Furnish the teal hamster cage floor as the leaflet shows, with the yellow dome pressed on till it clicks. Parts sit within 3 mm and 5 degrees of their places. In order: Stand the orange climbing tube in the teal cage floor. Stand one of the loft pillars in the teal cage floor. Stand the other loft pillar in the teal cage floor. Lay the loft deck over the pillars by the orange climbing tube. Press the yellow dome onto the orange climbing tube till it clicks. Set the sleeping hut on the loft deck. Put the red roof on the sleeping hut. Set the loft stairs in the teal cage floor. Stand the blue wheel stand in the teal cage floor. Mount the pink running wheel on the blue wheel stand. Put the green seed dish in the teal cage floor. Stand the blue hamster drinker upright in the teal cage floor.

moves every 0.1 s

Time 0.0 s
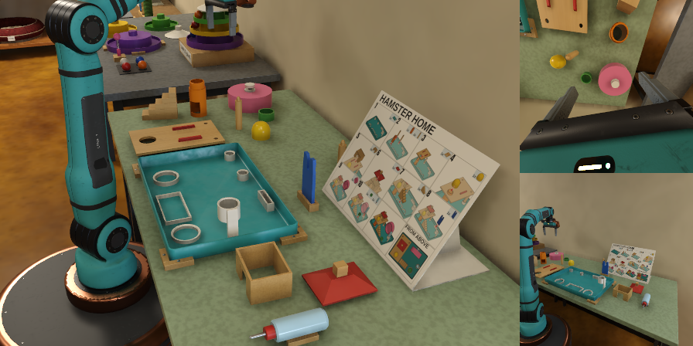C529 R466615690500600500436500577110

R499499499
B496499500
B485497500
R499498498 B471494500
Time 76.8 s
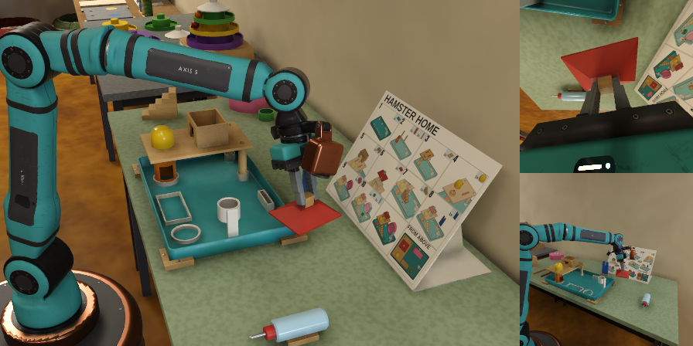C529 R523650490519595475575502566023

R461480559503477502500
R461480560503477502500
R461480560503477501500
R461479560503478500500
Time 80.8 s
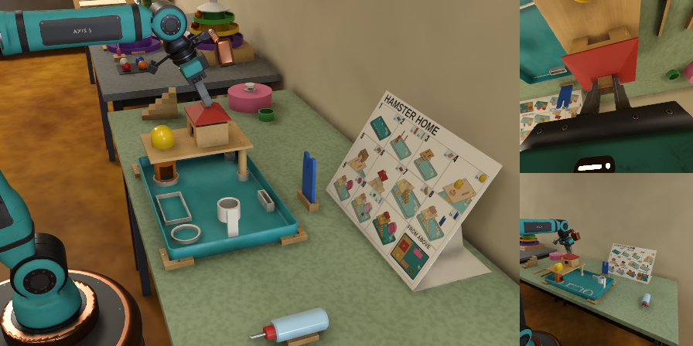C529 R464633581535593513466500594023

R499504499
R499504499
R499505499
R499504500
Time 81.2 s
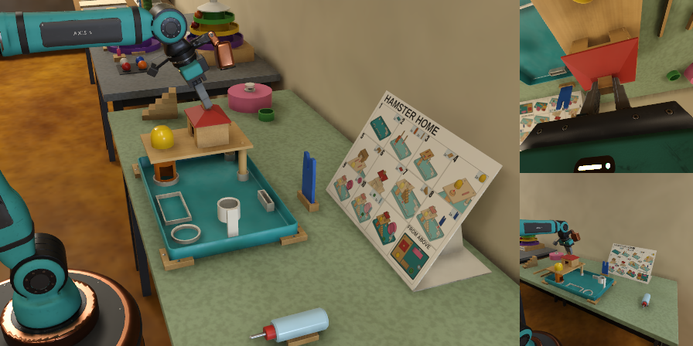C529 R464635581535593513466500594023

R499503500
hold
hold
R499499500
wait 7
R499499499500500500514
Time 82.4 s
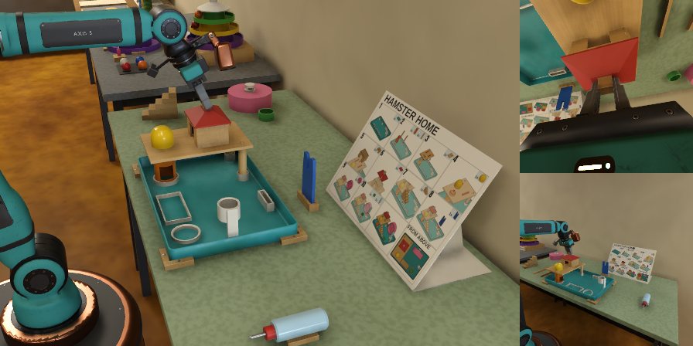C529 R464635581535593513466500594023

hold
hold
hold
hold
R499493500
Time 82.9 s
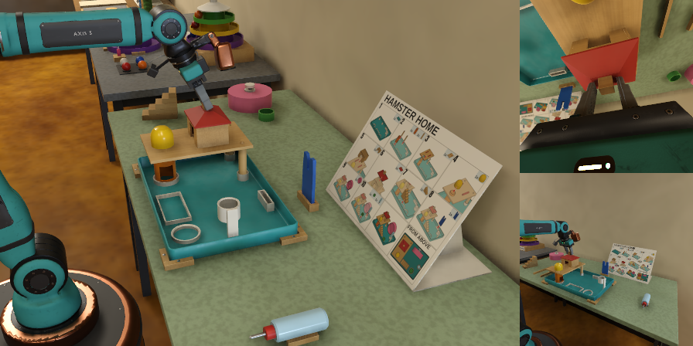C529 R464635581535593513466500594037

R499484500
R496472506500501500503
R491463516500501500506
R484466531500502500500
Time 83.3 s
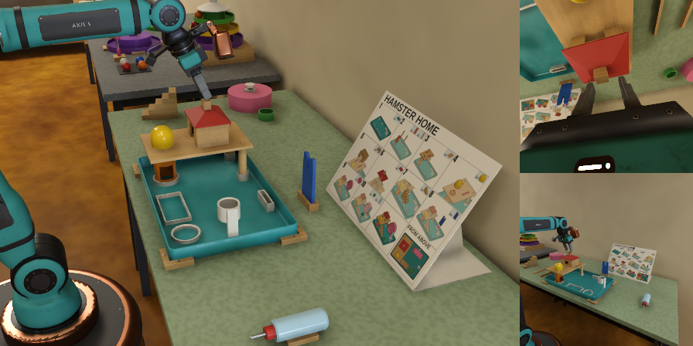C529 R463627583535593513466500594043

R477479545500503499505
R472496555501503499500
R469508560501503499504
R469516560501503500500
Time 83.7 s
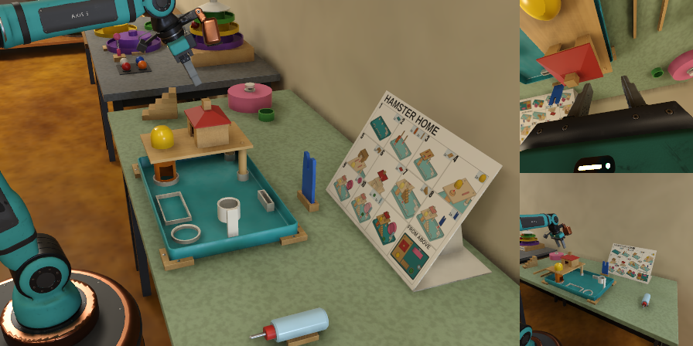C529 R454625600537592511470500595052

R469520560501504500504
R469523559501504500500
R469524559501503499504
R469524559501503499500
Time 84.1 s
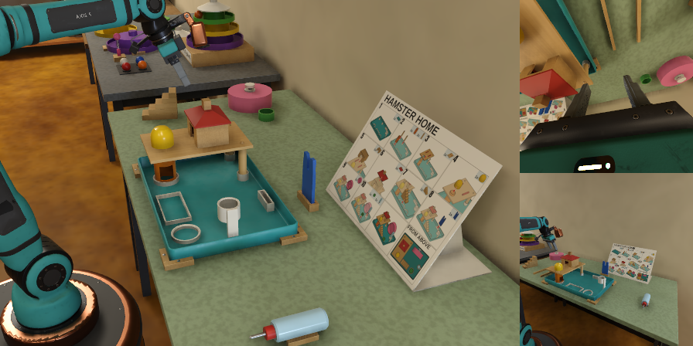C529 R444632619538592510474501597060

R469524559501503499504
R469524559501503500500
R469524559501503500504
R469525559501503500500
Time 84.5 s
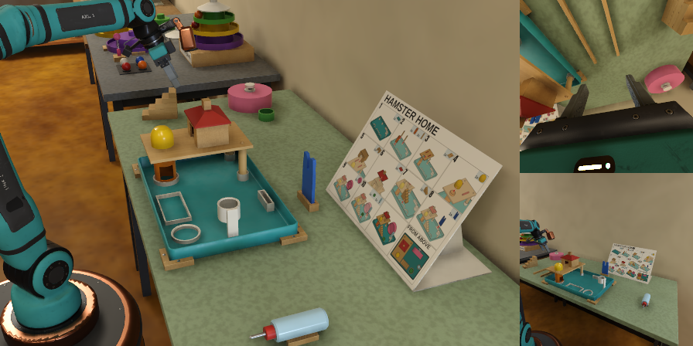C529 R435640639540591509478500597068

R469524559501503500504
R469524559501504500500
R469524559501504500504
R470524559501504499500
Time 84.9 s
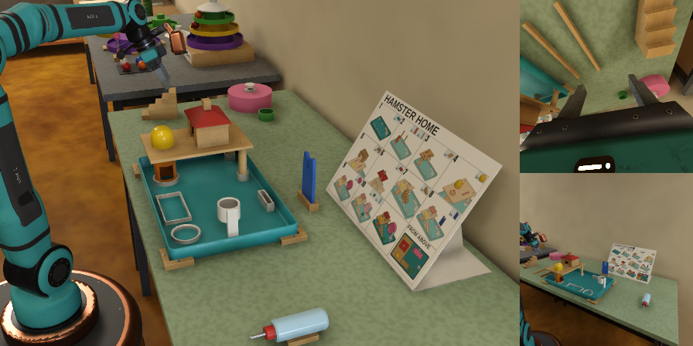C529 R424648658541591507482500598076

R470524559500503499503
R471523557500503499500
R473522553500503500500
R477518545501502500500
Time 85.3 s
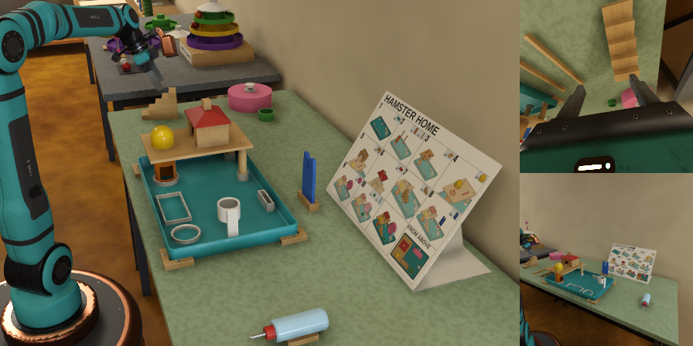C529 R415655676542591505486501599079

R482513534501502500500
R487508523
R493504513
R496501506
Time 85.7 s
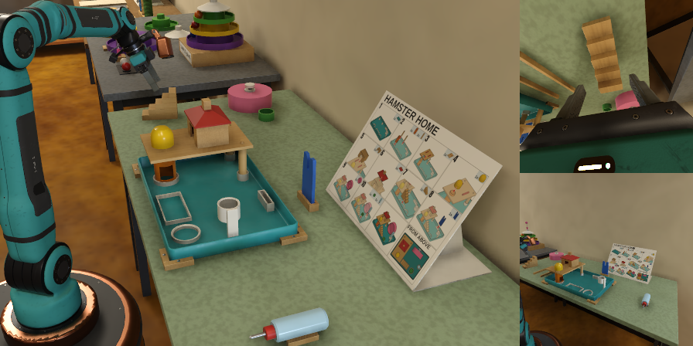C529 R411659684542590505487500599079

hold
R499500500
hold
hold
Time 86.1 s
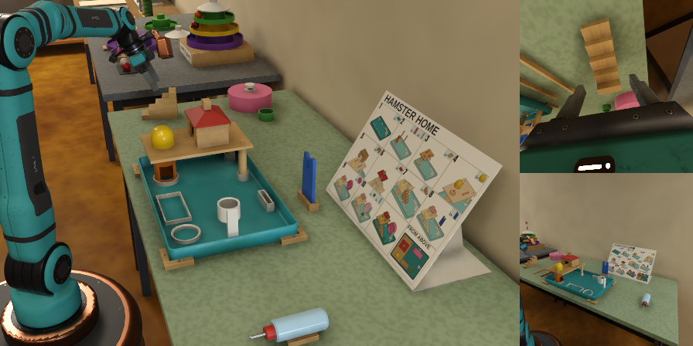C529 R411659685542591506487500599079

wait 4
R501498498
hold
hold
hold
R500500498
